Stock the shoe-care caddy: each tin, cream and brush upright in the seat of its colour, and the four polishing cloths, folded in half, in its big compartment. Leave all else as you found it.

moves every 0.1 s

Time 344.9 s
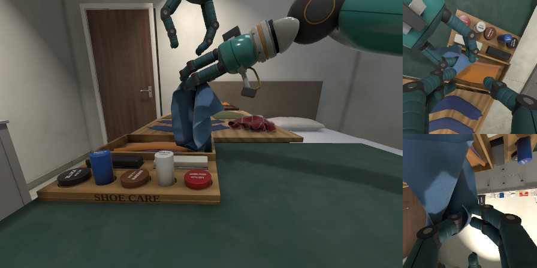C515 R491492341416537540457500410000t500492645i512506645m488506645e605485284 L490471346487599497404486477041t500529646i512472647m488471647e449427293 E500515

R504496501 L488492499501505498500
R504497501 L490494500500504498500
R502498501 L493495500500503498500
R501499501 L496498500
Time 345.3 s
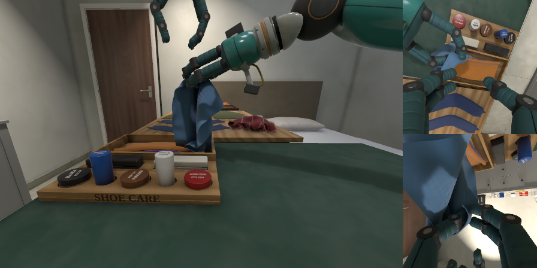C515 R492491341416537540457500410000t500492645i512506645m488506645e606484284 L485468346489599498402489483041t500529646i512472647m488471647e443425293 E500515

hold
hold
hold
hold
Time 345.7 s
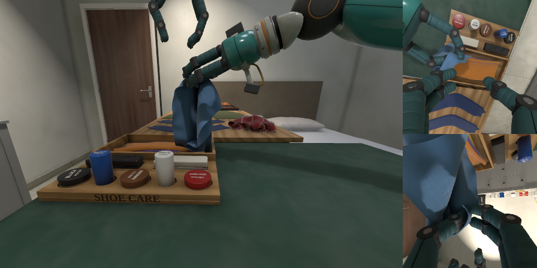C515 R492491341416537540457500410000t500492645i512506645m488506645e606484284 L485468346490599498402489483041t500529646i512472647m488471647e442425293 E500515

hold
hold
hold
hold
